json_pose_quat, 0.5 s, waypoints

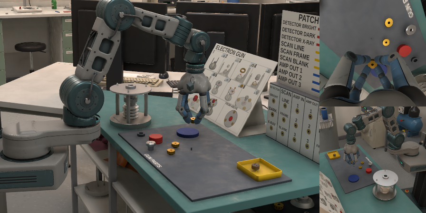R 593 122 101, 0 0 -100, -41 91 0, 20, tips 0 -21 155, 19 0 156, 0 19 155, -20 0 156. Base. Camera 217 -1446 625, 16 94 -29, 99 -16 2
{"arm": {"position": [0.593, 0.122, 0.101], "rotation": [0.001, -0.208, 0.978, 0.001], "gripper": 0.020, "thumb": [0.000, -0.021, 0.155], "index": [0.019, 0.000, 0.156], "middle": [0.000, 0.019, 0.155], "ring": [-0.020, 0.000, 0.156]}, "base": [0.000, 0.000, 0.000]}

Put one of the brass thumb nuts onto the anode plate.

{"arm": {"position": [0.505, 0.213, 0.159], "rotation": [0.000, -0.513, 0.858, 0.000], "gripper": 0.005, "thumb": [0.000, -0.014, 0.153], "index": [0.006, 0.000, 0.149], "middle": [0.000, 0.006, 0.148], "ring": [-0.006, 0.000, 0.149]}}
